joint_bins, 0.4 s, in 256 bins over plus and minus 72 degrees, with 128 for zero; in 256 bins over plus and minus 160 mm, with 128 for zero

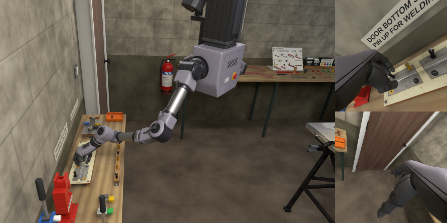R joints 2 62 133 47 -81 37, 454 -396 1216, 0 0 -100, 100 0 0, 96, tips 15 -12 123, 26 105 124, 5 106 125, -16 106 122, -40 102 103. L joints -11 44 78 2 -46 68, 390 673 943, 4 12 -99, -59 -79 -12, 25, tips 15 -27 124, 22 -67 125, 5 -67 125, -11 -40 65, -27 -38 59. Torso joints 792. Base. Camera -654 1324 1892, 53 -71 -46, -78 -62 5

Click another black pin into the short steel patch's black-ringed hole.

128 128 128 128 128 128 255 128 128 128 128 128 128 128 128 128 128 128 128 128 128 128 117 118 152 114 116 134 65 128 128 128 128 128 128 128 128 128 128 128 128 128 128 128 128 128 128 128
